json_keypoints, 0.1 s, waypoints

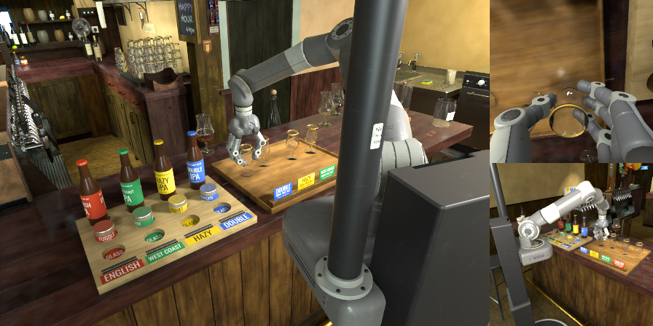R 682 95 81, 0 0 -100, -9 100 0, 48, tips 0 -39 176, 30 19 177, 0 32 177, -30 14 179. Base. Camera -376 403 622, 85 -25 -46, -29 -95 -4
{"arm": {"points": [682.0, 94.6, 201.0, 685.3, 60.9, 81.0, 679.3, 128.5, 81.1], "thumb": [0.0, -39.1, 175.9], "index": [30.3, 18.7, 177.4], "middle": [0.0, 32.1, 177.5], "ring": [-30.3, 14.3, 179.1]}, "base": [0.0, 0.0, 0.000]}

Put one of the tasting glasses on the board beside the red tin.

{"arm": {"points": [675.2, 98.3, 232.9, 677.0, 71.9, 112.9, 672.2, 125.0, 113.0], "thumb": [0.0, -31.2, 174.9], "index": [30.3, 16.7, 177.5], "middle": [0.0, 29.3, 176.8], "ring": [-30.3, 7.3, 176.8]}}
